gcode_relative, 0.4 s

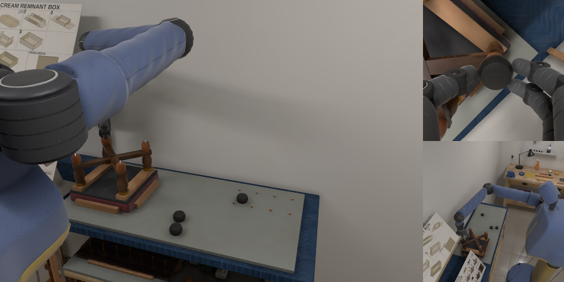R 794 159 230, 0 0 -100, 82 58 0, 43, tips 0 -33 177, 15 33 178, -15 32 178. Base. Camera -352 -666 801, 87 27 -41, 30 -95 1

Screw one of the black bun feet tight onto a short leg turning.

G91 G1 X1.2 Y0.3 Z0.5 A0.3 B-0.1 C41.8 S50.3
M100 (thumb) 0.0 -3.4 0.2
M100 (index) 0.0 2.3 0.1
M100 (middle) 0.0 1.8 -0.1
